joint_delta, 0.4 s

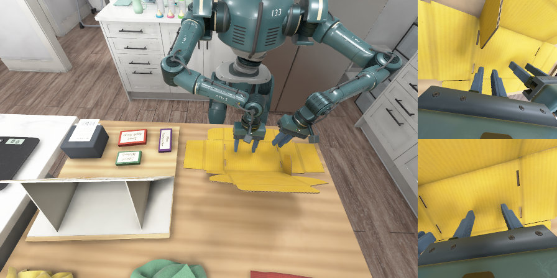R joints 76 14 -94 86 71 -81 72, 473 -11 30, 11 -1 -99, 4 -100 1, 60. L joints 75 45 -90 103 87 -64 60, 456 115 60, 5 -36 -93, 5 -93 36, 17. Torso joints 439. Base. Camera 954 -128 660, -64 -4 -77, -7 100 2

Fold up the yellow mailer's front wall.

R488410542204664406273496 L515499456653412433675503 T501 B500500500
